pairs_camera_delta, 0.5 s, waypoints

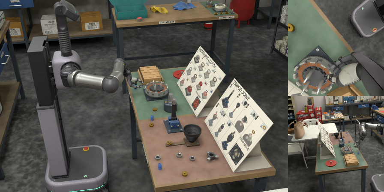R -17 -76 2130, 93 20 31, -34 81 48, 12, tips 13 27 104, 20 52 106, 5 52 105, -8 34 55. Base. Camera 1123, -2 -86 -52

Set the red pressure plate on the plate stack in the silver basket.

position x=-4 y=-52 z=-31 rotation rx=-1.7 ry=-5.9 rz=+9.8 grip=+1 thumb thumb_x=-1 thumb_y=+0 thumb_z=+0 index index_x=+0 index_y=+0 index_z=+0 middle middle_x=+0 middle_y=+0 middle_z=+0 ring ring_x=+0 ring_y=+0 ring_z=+0 | base forward=+0 left=+0 turn_left=+0.0
